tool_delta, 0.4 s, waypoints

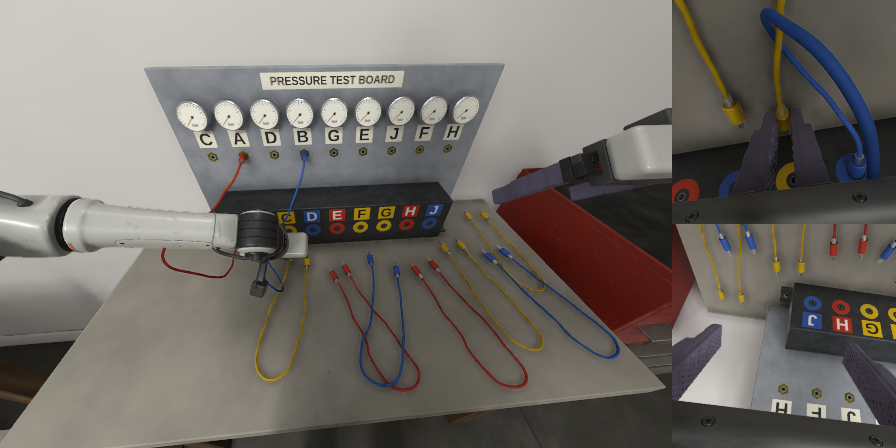R 342 212 312, -4 77 64, -100 0 -7, 128. L -125 462 388, -1 84 54, -100 0 -2, 14. Base. Head -4 42. Camera 486, 0 67 74, 100 0 0

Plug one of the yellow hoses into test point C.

R500500500 L476499466496488495486 B500500500 E500500
